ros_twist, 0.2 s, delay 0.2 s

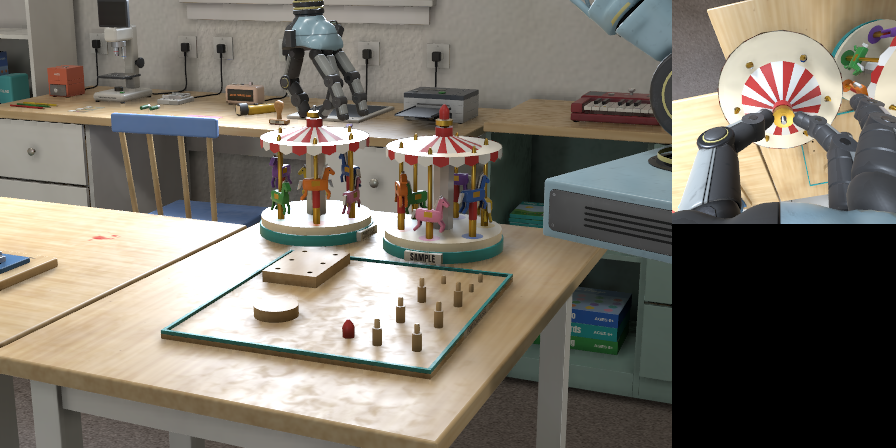R 876 1 254, -5 -1 -100, -99 -12 5, 25, tips 0 -26 175, 30 94 176, 0 22 178, -30 94 176. Base. Camera -646 1410 575, 70 -67 -26, -70 -72 -1

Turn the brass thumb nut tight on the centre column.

twist: {linear: {x: 0.000, y: 0.000, z: 0.000}, angular: {x: 0.00, y: 0.00, z: 0.00}}
gripper: {position: 0.031}
thumb: {thumb_x: 0.000, thumb_y: -0.016, thumb_z: 0.001}
index: {index_x: 0.000, index_y: 0.006, index_z: -0.005}
middle: {middle_x: 0.000, middle_y: 0.017, middle_z: 0.002}
ring: {ring_x: 0.000, ring_y: 0.009, ring_z: -0.005}
cmd_vel: {linear: {x: 0.000, y: 0.000}, angular: {z: 0.00}}
